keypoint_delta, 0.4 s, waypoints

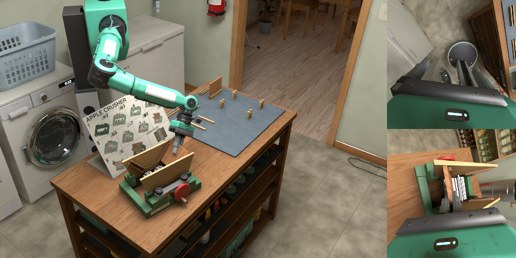R -74 977 1224, -23 74 -64, -61 -62 -50, 7. L -230 709 2302, -1 100 0, 22 0 -98, 110. Base. Camera 1138, 0 58 82, 100 0 0

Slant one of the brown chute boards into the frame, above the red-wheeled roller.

R497505497495496497504505504 L499500500502500501502500501 B500500500
